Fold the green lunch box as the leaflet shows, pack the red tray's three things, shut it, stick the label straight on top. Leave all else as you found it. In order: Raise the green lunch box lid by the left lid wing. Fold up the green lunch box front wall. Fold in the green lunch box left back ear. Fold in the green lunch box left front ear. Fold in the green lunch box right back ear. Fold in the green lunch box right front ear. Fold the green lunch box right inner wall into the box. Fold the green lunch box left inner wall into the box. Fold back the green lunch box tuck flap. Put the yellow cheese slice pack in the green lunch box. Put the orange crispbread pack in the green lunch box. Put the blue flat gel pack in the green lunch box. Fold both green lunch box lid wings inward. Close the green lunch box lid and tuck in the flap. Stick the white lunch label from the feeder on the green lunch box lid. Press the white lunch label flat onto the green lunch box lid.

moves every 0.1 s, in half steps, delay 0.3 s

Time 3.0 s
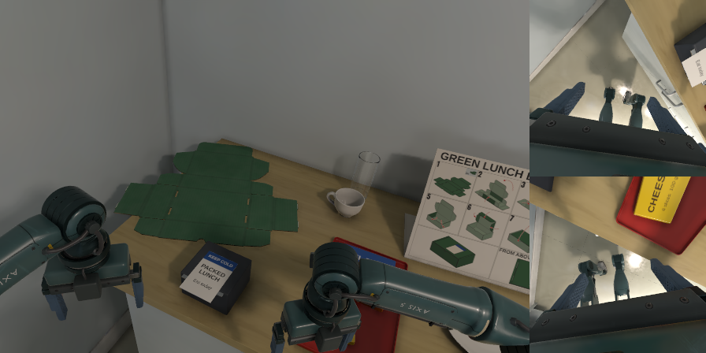C536 R532649330500600500597500524110e604607313 L444641342500600500597500524110e404599279

hold
R500496500 L500496500
R500484500e500484500 L500484500e500484500
R500468500e500468500 L500468500e500468500
R500456500e500458500 L500456500e500458500
R500448500e498454499 L500448500e503454499
R500452500e498456499 L500452500e503456499
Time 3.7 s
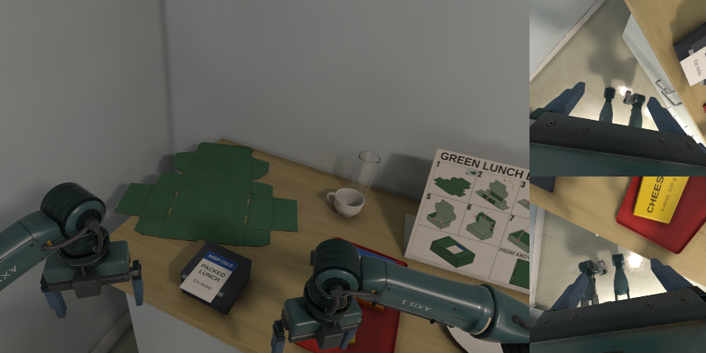C536 R532646330500600500597500524110e604606313 L444638343500600500597500524110e404597279

R500460500e500460500 L500460500e500460500
R500462500e500462500 L500462500e500462500
R500464500e500462500 L500464500e500462500
R500462500e500462500 L500462500e500462500
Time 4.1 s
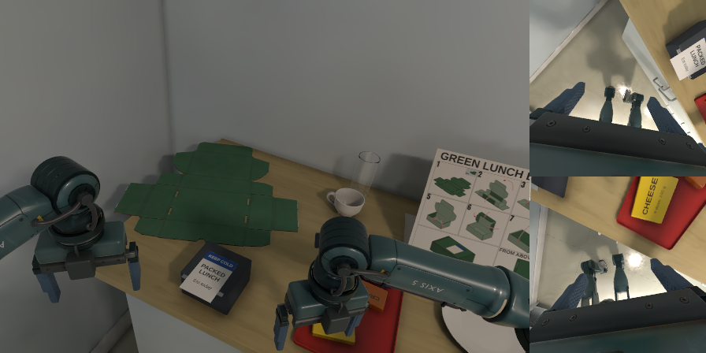C536 R532636330500600500597500525110e604596313 L444628342500600501597500524110e404588279

R500464500e500462500 L500464500e499462502
R500460500e500460500 L500460500e500460500
R500466500e502462501 L500466500e497462501
R500476500e502468501 L500476500e496468499
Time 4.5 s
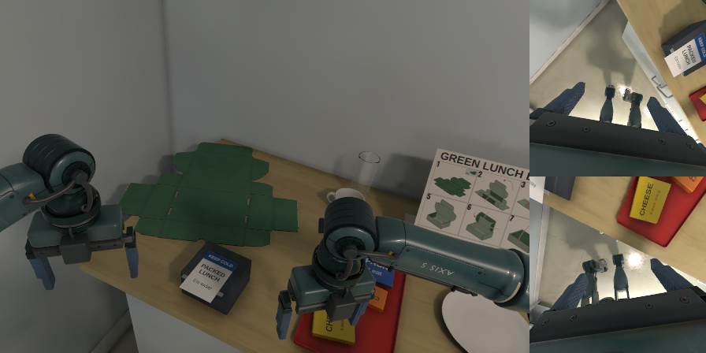C536 R532627330500600500597500524110e604588313 L444619343500600500597500524110e404579279

hold
hold
hold
hold
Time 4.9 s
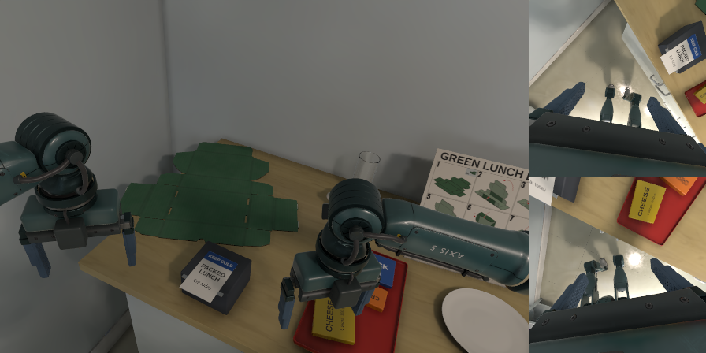C536 R532621330500600500597500524110e604579313 L444613342500600501597500524110e404571279

hold
hold
B502503496
B505507490
B508511483
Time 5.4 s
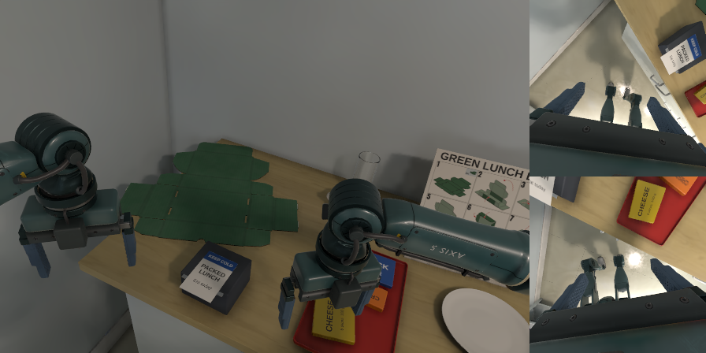C536 R532621330500600500597500524110e604580313 L444613342500600500597500524110e404571279

B510514477
B513518470
B515522465
B518525460
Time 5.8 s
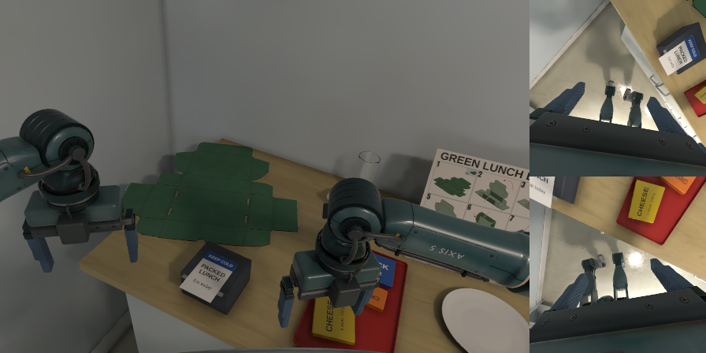C536 R532621330500600500598500522110e604580312 L444613345500600501598500521110e402571283

B520528456
B522530452
B524532448
B525533446
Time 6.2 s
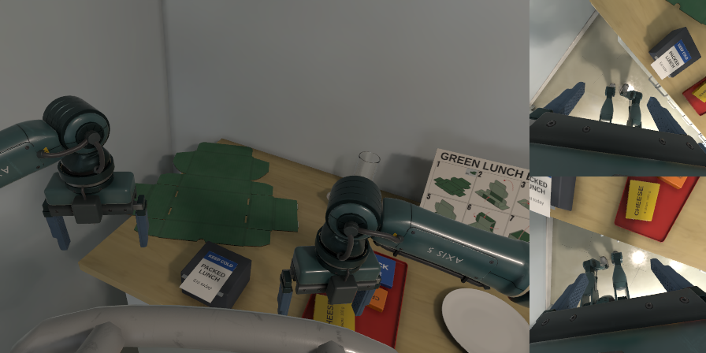C536 R532621332500600500599500511110e601580306 L446613356500600500599500511110e398571298

B526535444
B527536442
B528537440
B528536440
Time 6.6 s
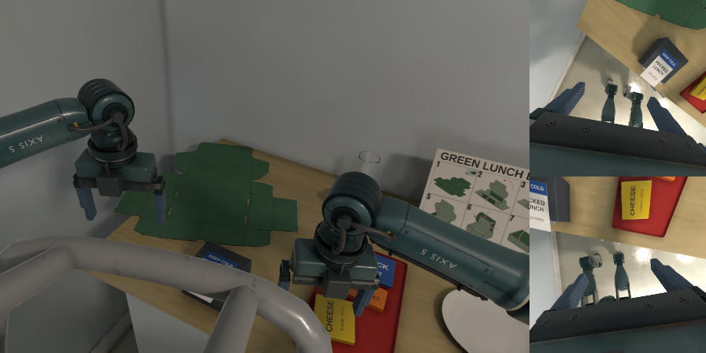C536 R532621334500600500600500496110e596580297 L451613371500600500600500495110e394571322

B527535442
B527535443
B525534445
B524532448
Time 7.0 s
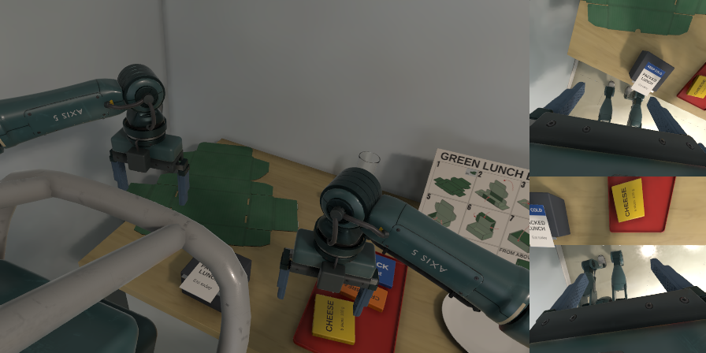C536 R532621336500600500598500478110e589580289 L459613388501600500597500478110e395571349

B523531450
B521528455
B518525459
B516523464
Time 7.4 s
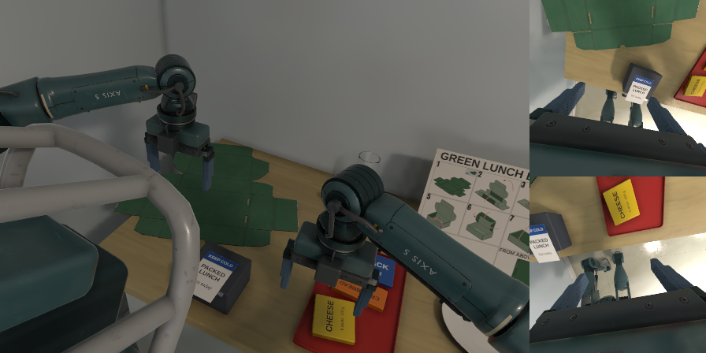C536 R533621339500600500592500462110e581580282 L469613402501600500592500461110e400571375

B514519469
B511516475
B508512482
B505508488
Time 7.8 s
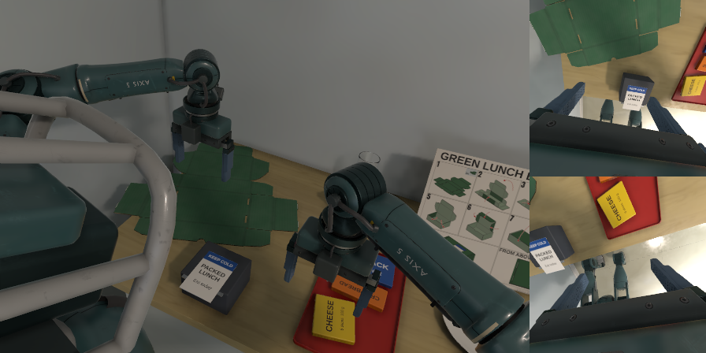C536 R534621340500600500587500450110e574580278 L479613411500600500587500450110e406571393

B502503494
hold
hold
hold
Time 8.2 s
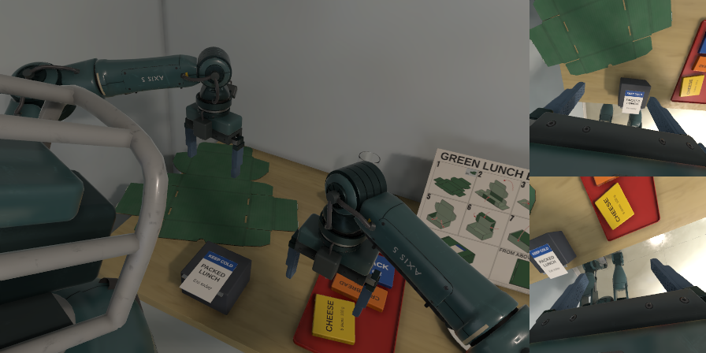C536 R534621341500600500584500445110e571580277 L484613415501600500583500445110e410571402

hold
R489510527506494499500 L491512520506498499460
R476522556514486497500 L478524543509494497460
R465534587519480496500 L466536569516490494460
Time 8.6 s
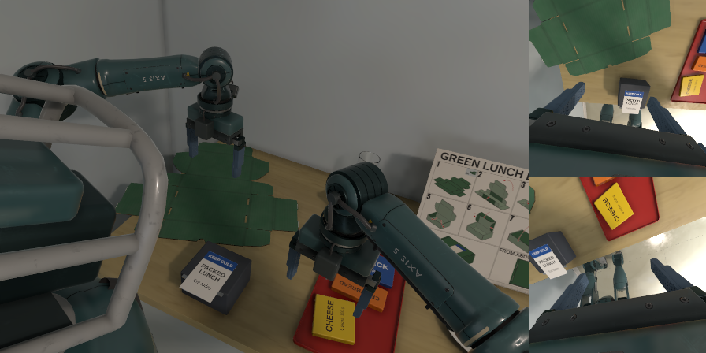C536 R534621341500600500584500445110e571580277 L484613415501600500583500445110e410571401

R456540608525476495500 L460544584520488492460
R453542616528474495500e483508575 L458546587522486493460
R452542617529472496500e478512575 L457546589522486493460
R451542614529472496500e477520574 L457546589522488493460
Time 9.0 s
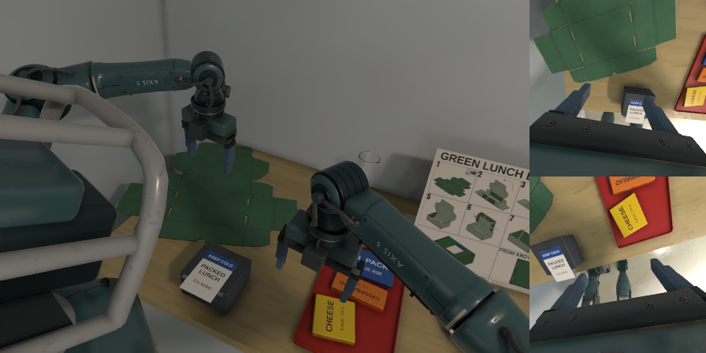C536 R529627355501599511589504455110e569581289 L478619426504599510586502449082e402575404

R451544614529472496500e475526572 L455546588522488493460
R450544616529472496500e471530572 L455544588522486493460
R450542616529472496500 L457546589523486491460
R451540614529472496500 L457544589524488492467
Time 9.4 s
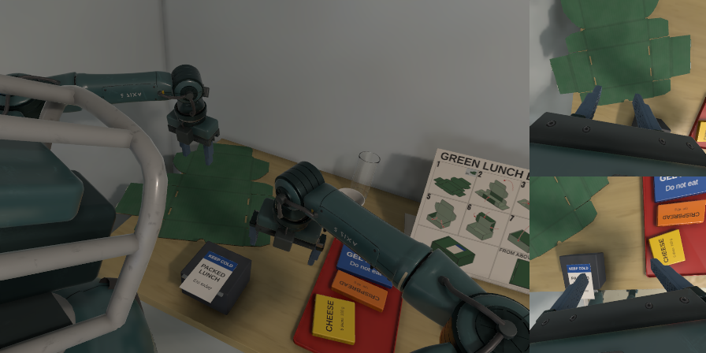C536 R519635377500596529596508473110e565583302 L470628443507597524590504458051e395579405

R451540614529472496500 L455544588523488494500
R450542616528472495500 L456544591522486493500e484520502
R450542616528474495500 L454544590522486493500e489520502
R450542613529474496500 L454542590523486491500
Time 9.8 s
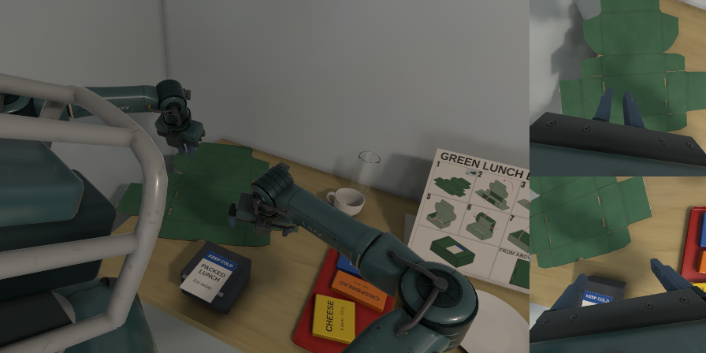C536 R507645405494587550600508498110e555593321 L459639465509590543595506469010e386587406

R454546607528474495500 L456544586523488491500
R467562591522480496500 L456542586522488493500
R478578575516488498500 L454542590523486494500
R492574550508494498500 L454542590524486492500
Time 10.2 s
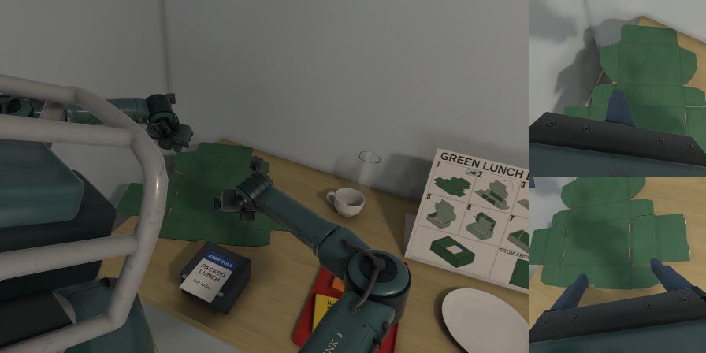C536 R497653427486577562599504517110e546602331 L450648482508583556597505478000e385591407

R501560527 L457540585523488491500
R503546509 L467530567516490494500
R502538501 L479520546512492496500
R503528499 L492508523
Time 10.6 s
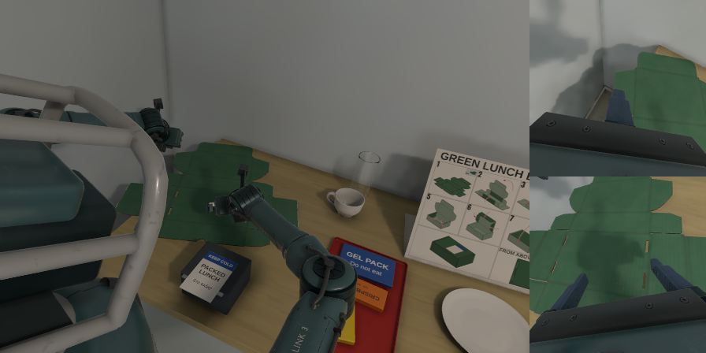C536 R491669443480570569596500528110e532617339 L438658503506570571599502490000e388601409

R504528498 L497504508
R504530498
hold
hold
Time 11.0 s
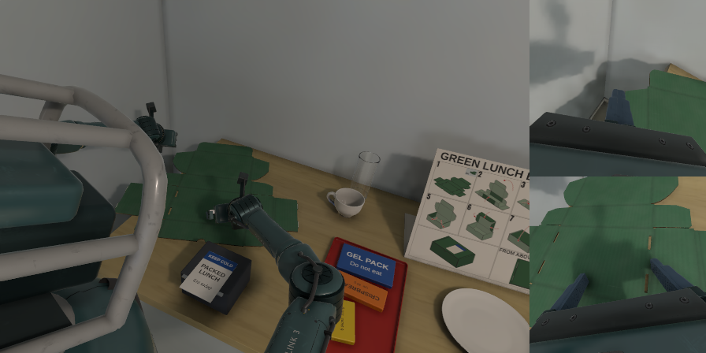C536 R491674444479568570596501528110e531620339 L434662511504564576600500494000e391605410

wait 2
L502504504
L504506505
R507530497
hold
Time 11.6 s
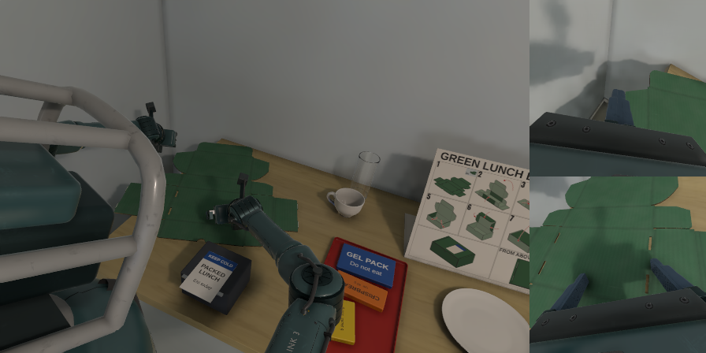C536 R491674445479567571596501528110e531620339 L434662511504564576600500494000e391605410

hold
R505534496 L501526503
R505536496 L502548504
R505538496 L501554506500500500500
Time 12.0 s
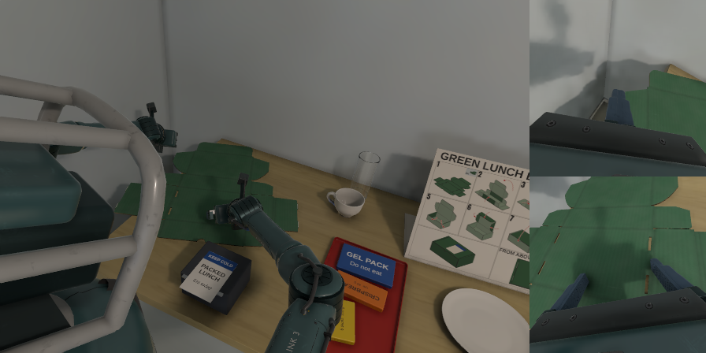C536 R491674445479567571596501528110e531620339 L435662512504564576600500494000e392605410

L501546506
L502542504
L502540504
L501526503
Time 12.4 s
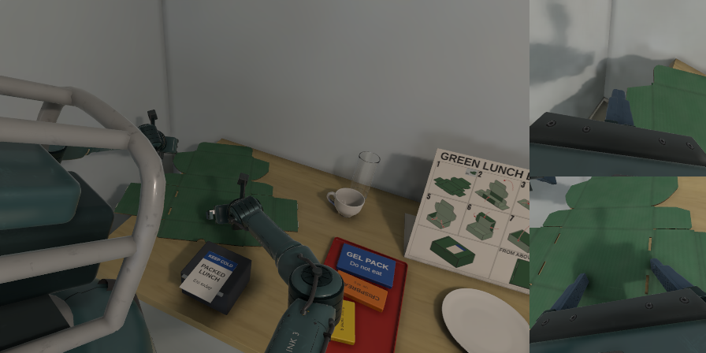C536 R491674445479567571596501528110e531620339 L435669512505564576600500494000e394609410

hold
hold
R506542494 L517506500
R506544494 L531506497
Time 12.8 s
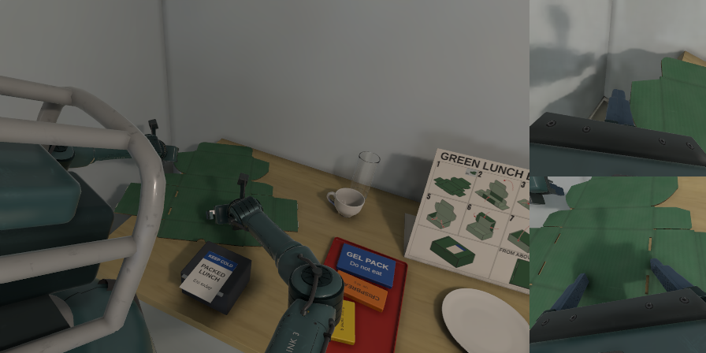C536 R491674445479567571596501528110e531620339 L435676512505564577600500494000e397613410

R506546494 L532506502
L522504507
L520498506
L515490503
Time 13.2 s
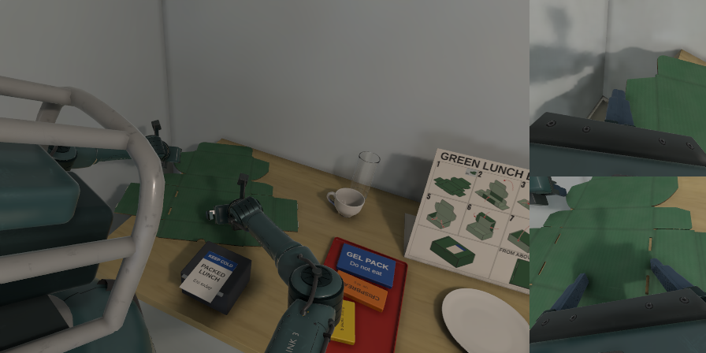C536 R491674445479566572596501528110e531620339 L438677511505564576600500494000e398613410

L516482501499504494500
L519478501498510492500
L523478501500512490500
L528476502500512490500
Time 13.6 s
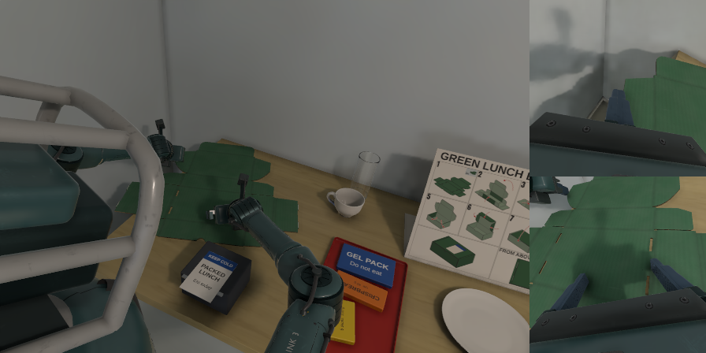C536 R491674445479566572596501528110e531620339 L440675512504564577600500495000e400613410

L533478501498514489500
L536480497498514489540
L528474495498512492540
L521472490498510496540
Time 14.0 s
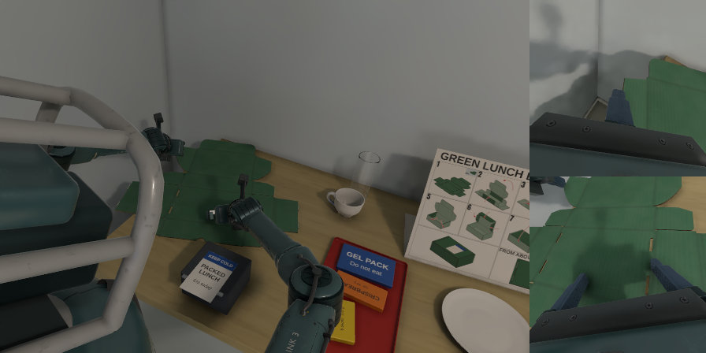C536 R491674445479566572596501528110e531620339 L442669512513564576599494488000e397610410

L509488494498506499540
L500510500498502499539
L501530503
L502544504
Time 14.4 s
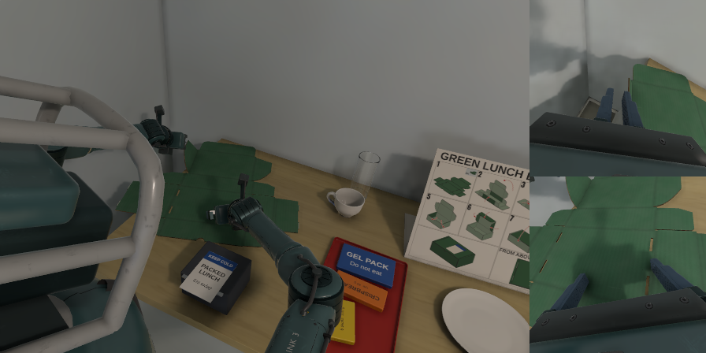C536 R491674445479566572596501528110e531620339 L446663511520563575598490482021e395608410

L507552504
L512554503
L521542502
L527544499
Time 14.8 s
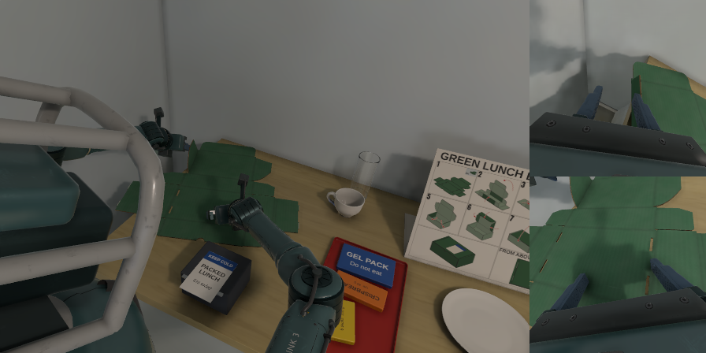C536 R491674445479566572596501528110e531620339 L446666511521563575598489481057e394610410

L529530503
L528504502499500504500
L528494505499494509500
L530484506500490510500
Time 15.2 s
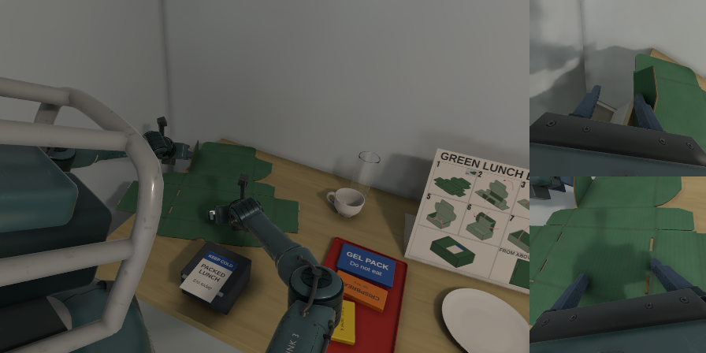C536 R491674445479566572596501527110e531620339 L449673511521563575598489482059e399614410

L533480505500492507500
L527484504499496504460
L518492505501494506460
L510498510502490508460
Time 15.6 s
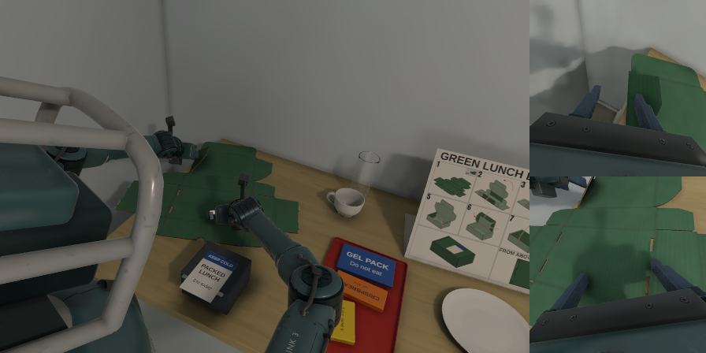C536 R491674445479566572596501528110e531620339 L453671511514564576599495487060e406612410

L503500509500492507460
L500502507499496502460
hold
hold
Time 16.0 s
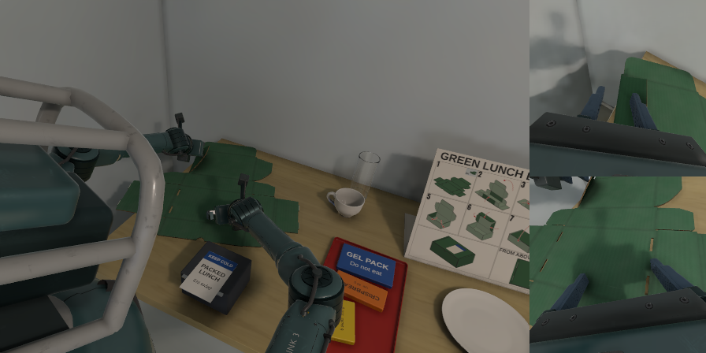C536 R491674445479566572596501528110e531620339 L457668511507564577600499492037e412612410

L502506504499500502500
hold
hold
hold
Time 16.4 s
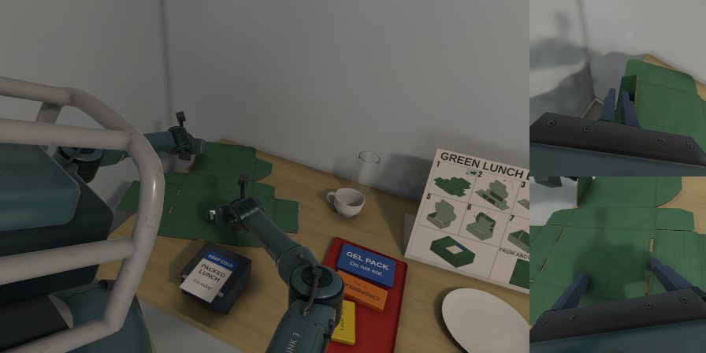C536 R491674445479566572596501528110e531620339 L456668511506564576600499493001e412612410

hold
hold
L501508506
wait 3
L486494510500502500500
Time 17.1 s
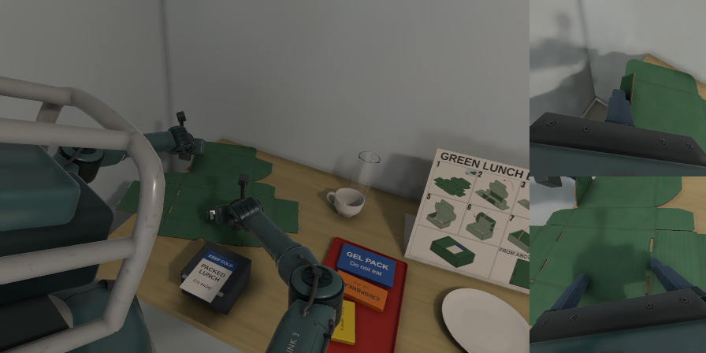C536 R491674445479566572596501528110e531620339 L456668511506564576600500493000e413612410

L471478514500504500540
L466468508500504500540
L474470499498502499540
L494480498497500501540
L513494502499500502540
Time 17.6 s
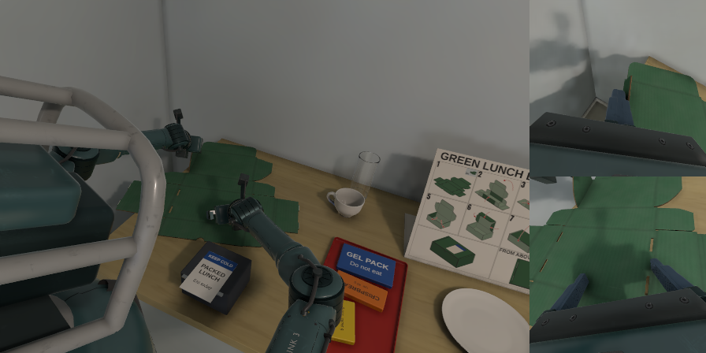C536 R491674445479566572596501528110e531620339 L453665512507564577600500491000e409610410

L522506503500500500540
L518510502500500500540
L511510502500500500540
L505508503499500502540
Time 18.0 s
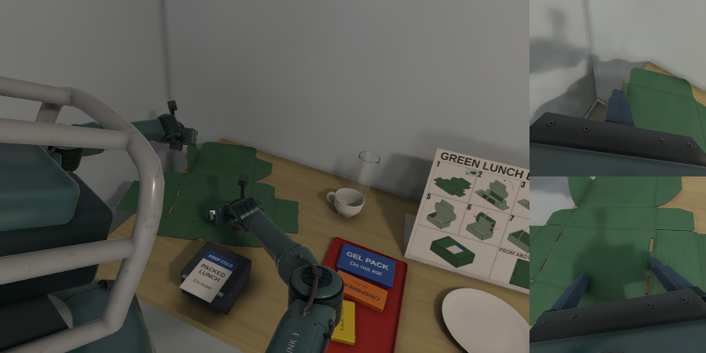C536 R491674445479566572596501528110e531620339 L451659512508564576600500490003e405607411

L502506504499500502534
L501506506
L501506506498500499500
hold
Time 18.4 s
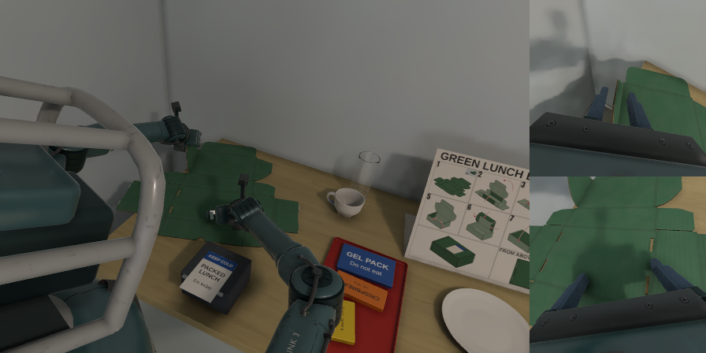C536 R491674445479566572596501528110e531620339 L454660511507564576600500490043e407607411

hold
L501526506
L502544508500500500476
L506546509
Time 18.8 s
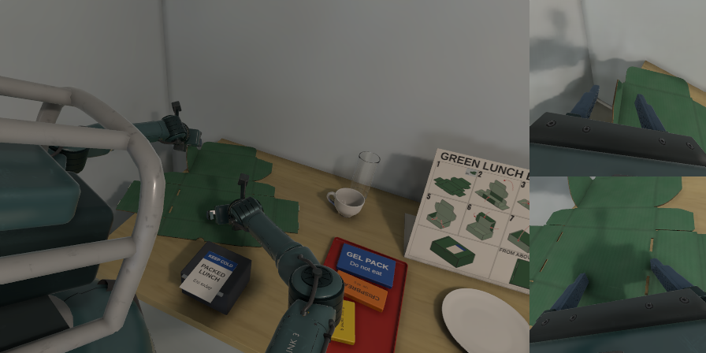C536 R491674445479566572596501528110e531620339 L454660511508564576600500490064e407607411

L506536509500498500460
L511524505500500500460
L514512505499500502460
L517506504499500502465
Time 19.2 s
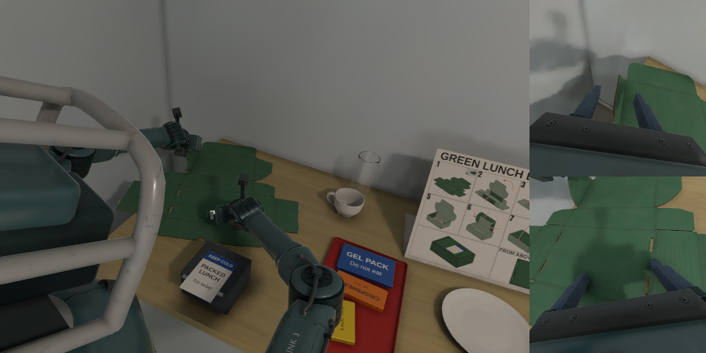C536 R491674445479566572596501528110e531620339 L454666512508564576600500490053e409611410

L518506502
L515508503
L513508502
hold
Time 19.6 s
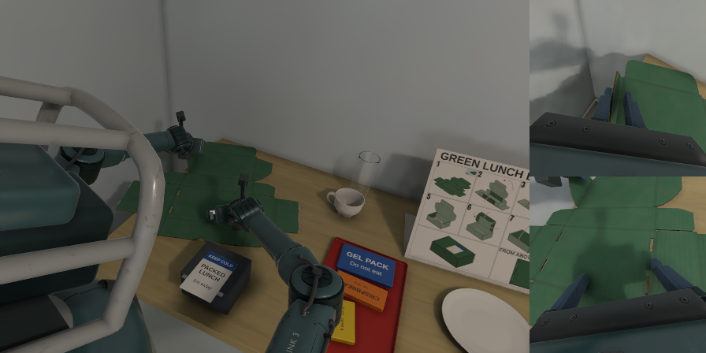C536 R491674445479566572596501528110e531620339 L457668512507564576600500491018e413613410

hold
hold
L505504503
L504494498
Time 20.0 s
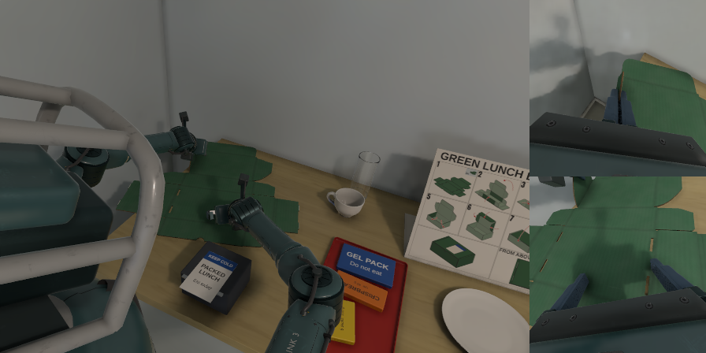C536 R491674445479566572596501528110e531620339 L458668512507564576600501490002e415614409

L504476491501498498500e475462505
L501456477501498498500
L500438461501500498500
L499432441502498497500
L497430426502498497500
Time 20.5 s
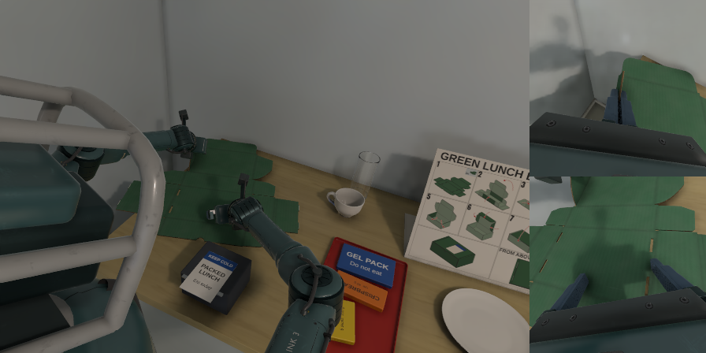C536 R491674445479566572596501528110e531620339 L458663510507562578600501490003e410607410

L497438408502500497500
L496452396502500497500
L497472387
L496490381
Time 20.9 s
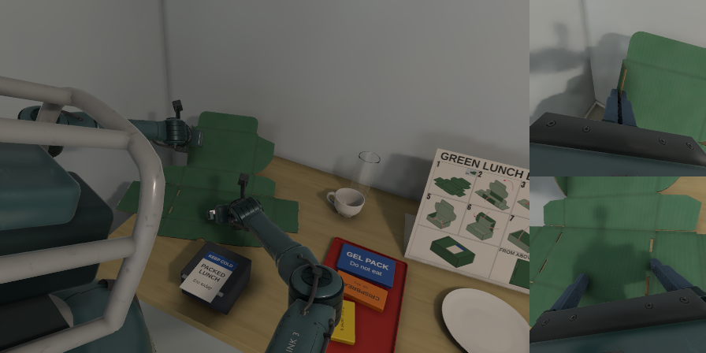C536 R491674445479566572596501528110e531620339 L457647495507558581600501491003e394594409

L495512378
L497534380
L497556390494504501500
L497572397
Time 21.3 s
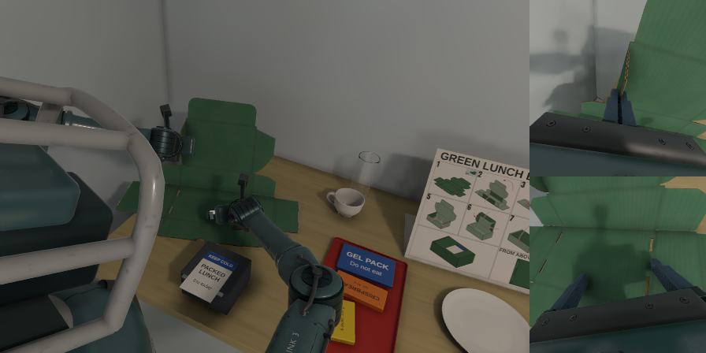C536 R491674445479566572596501528110e531620339 L454642474506556583600500493003e384590406

L499580415
L501580438
L503564463
L505548479
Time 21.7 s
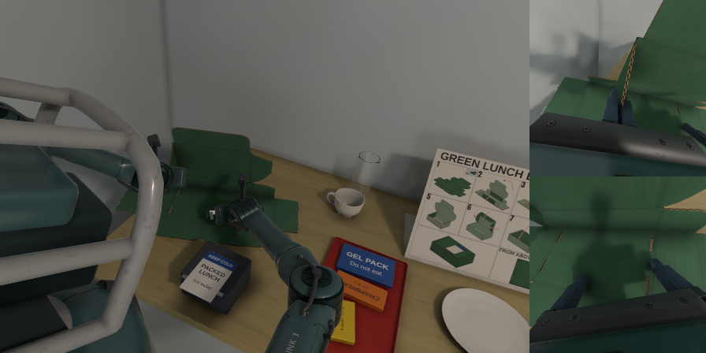C536 R491674445479566572596501528110e531621339 L452651451507555583600499493003e379593405

L504530491
Le511494502
hold
hold
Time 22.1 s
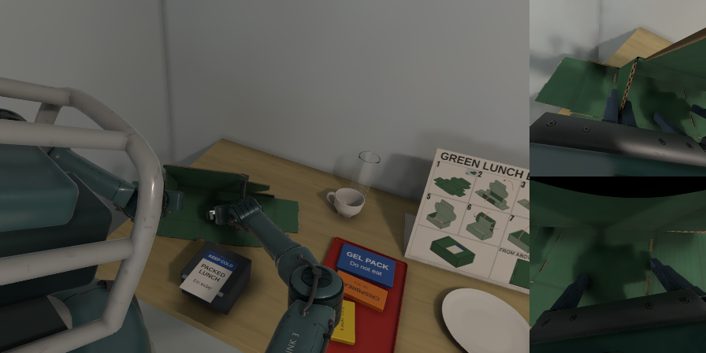C536 R491674445479566572596501528110e531621339 L452661443508555583600498492003e380598407

L506512502
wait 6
L505508503
L507492514
L509470530
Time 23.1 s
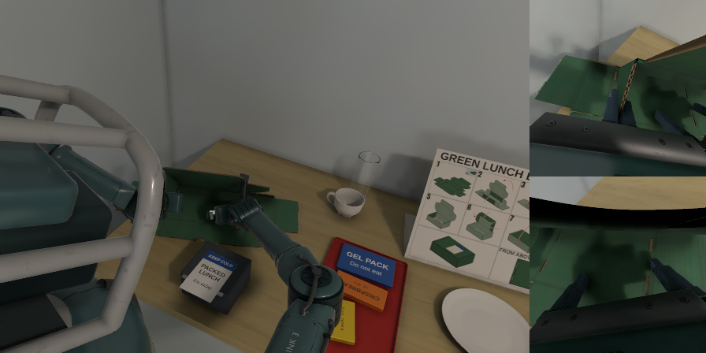C536 R491674445479566572596501528110e531620339 L452662443508555583600498492003e381597407

L511444556
L514424579
L516424601
L518442609
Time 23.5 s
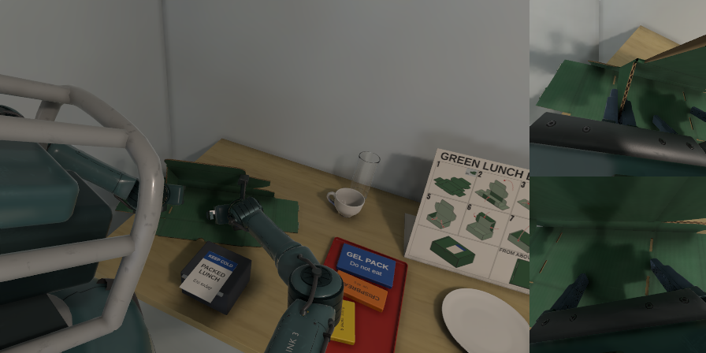C536 R491674445479566572596501528110e531620339 L452658447507559580600499492003e380596406

L514464597
L511482577506502502537
L505494549
L502500526
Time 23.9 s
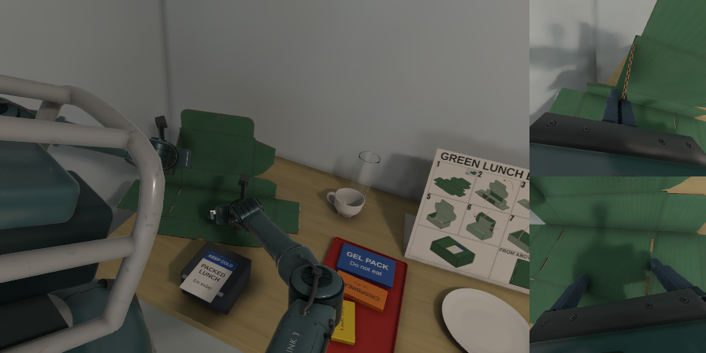C536 R491674445479566572596501527110e531620339 L455644467508559580600499491003e380591405

L494502506
L487496491e481492492
L476482472e464486485
L467470456
